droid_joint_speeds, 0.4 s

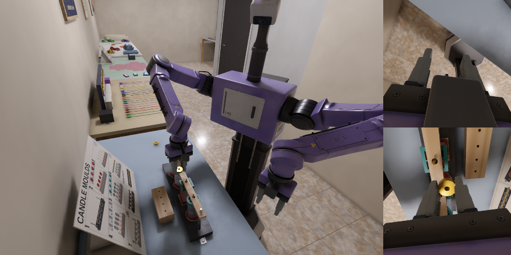R joints 119 22 58 100 92 80 -26, 473 -57 176, -1 -1 -100, 94 -35 0, 28. L joints 152 62 25 128 -49 -83 70, 399 280 187, 0 0 -100, -3 -100 0, 51. Torso joints 768. Base. Camera 872 341 718, -65 -55 -52, -66 75 3

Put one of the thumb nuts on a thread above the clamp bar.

[-0.26, -0.76, 0.13, -1.00, 0.10, 0.24, -0.23, 1.00, 0.00, 0.00, 0.00, 0.00, 0.00, 0.00, 0.00, 0.45, 0.000, 0.000, 0.000, 0.000]
